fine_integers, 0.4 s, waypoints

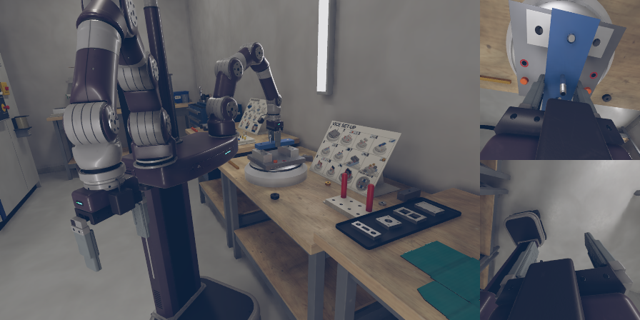R 269 -478 255, 0 0 -100, 0 -100 0, 94. L 129 554 182, -1 -1 -100, 79 -61 0, 56. Base. Camera 685 -720 537, -50 81 -30, 86 50 -6
26890,-47803,25531,31414,1,-20,9400,12912,55443,18209,28168,13815,-144,5580,0,0,0

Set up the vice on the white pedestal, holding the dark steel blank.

26898,-47832,25509,31427,1,-13,9400,12911,55452,17519,28172,13805,-167,4573,-3,-6,-3
